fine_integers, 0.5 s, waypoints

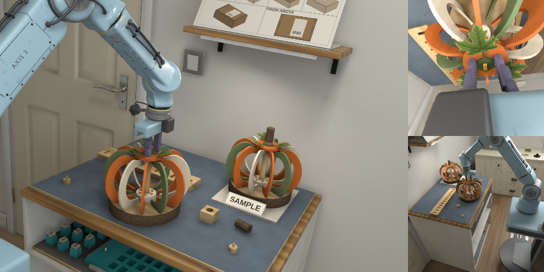R 586 -112 192, 0 0 -100, -100 -2 0, 30. Base. Camera -264 -664 610, 85 41 -34, 47 -87 12
58570,-11175,19167,-22416,21996,32,2974,0,0,0

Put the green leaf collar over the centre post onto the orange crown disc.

58700,-11259,19372,-22410,21997,32,4474,2,-13,-4
